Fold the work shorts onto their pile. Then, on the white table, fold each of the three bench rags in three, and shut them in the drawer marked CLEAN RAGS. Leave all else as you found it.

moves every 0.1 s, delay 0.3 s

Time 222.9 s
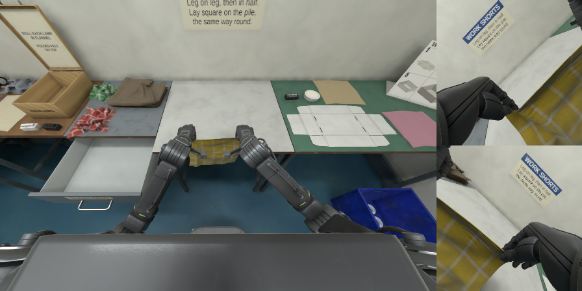C556 R521624346498593536495464593000t514536606i520544606m504541606r489538603l477540592e577615261 L473624346502593536495536407000t508454601i518460605m503435605r490433602l477431592e432621251 E500556

R500512531494500500500 L500512531494500500500e495488534
R500511531494500500500 L499511531494500500500e496486535
R500509532494500500500 L499510532494500500500
R500508532494500499500 L499509532494500500500
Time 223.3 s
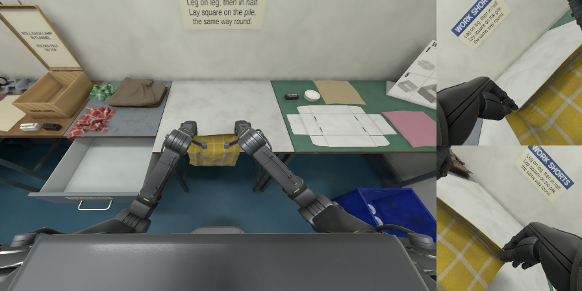C556 R521629356498596529495471595000t514536606i520544606m504541606r489538603l477540592e573614268 L473629355501596530495530405000t508454601i518460605m503435605r490433602l477431592e433619261 E500556

R500508532494500499500 L500508532494500500500e504483534
R500508532494500499500 L500507532494500500500e500480536
R500507532494500500500 L499507532493500500500e501478536
R500506532494500500500e487479530 L499506532493500501500e502476536
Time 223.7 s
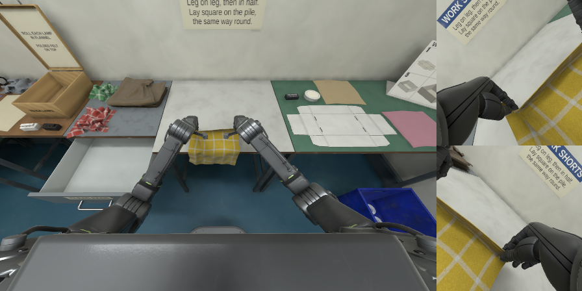C556 R521633366499597522495478597000t514536606i520544606m504541606r489538603l477540592e569610276 L472633365501597523495523403000t508454601i518460605m503435605r490433602l477431592e434614271 E500556

R500505532494500500500e487477531 L499505532493500500500e504474535
R500504527495500499500 L499504527495500500500e505477530
R501502521496500499500 L499502521496500500500e506482523
R500501512497500500500 L499501512e505488514
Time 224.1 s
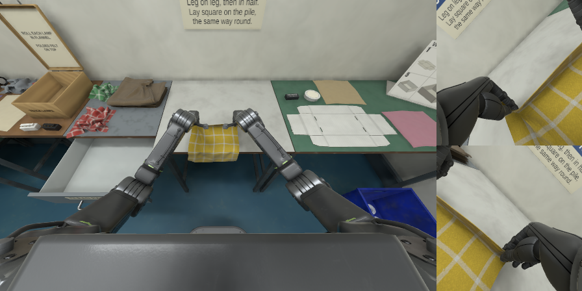C556 R521635376499599515495485599000t514536606i520544606m504541606r489538603l477540592e565605285 L473635376501599515495515401000t508454601i518460605m503435605r490433602l477431592e434607282 E500556

hold
hold
hold
hold
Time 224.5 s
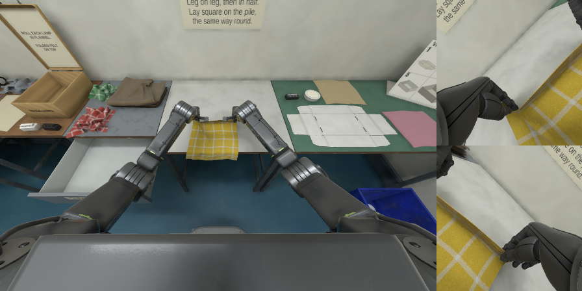C556 R521637382499599510495490599000t514536606i520544606m504541606r489538603l477540592e562600290 L472637382501599510495510401000t508454601i518460605m503435605r490433602l477431592e435603288 E500556

hold
hold
L500499499
hold
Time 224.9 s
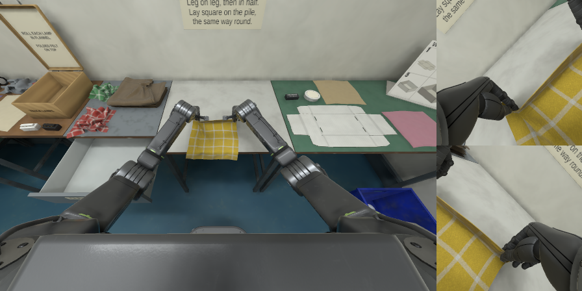C556 R521637383499599510495490599000t514536606i520544606m504541606r489538603l477540592e562600290 L472637382501599510495510401000t508454601i518460605m503435605r490433602l477431592e435603288 E500556

hold
hold
hold
hold
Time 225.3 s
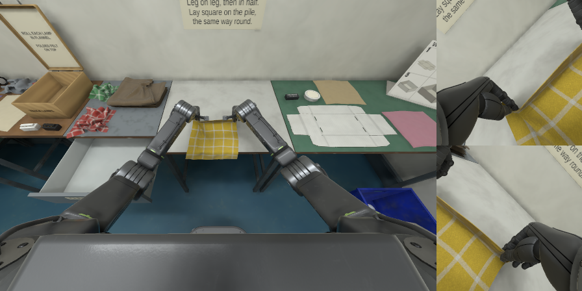C556 R521637382499599510495490599000t514536606i520544606m504541606r489538603l477540592e562601290 L472637382501599510495510401000t508454601i518460605m503435605r490433602l477431592e436603288 E500556

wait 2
R500499502 L500499501
R500499504 L499499503
R500500508 L499500505
R500500511 L499500507
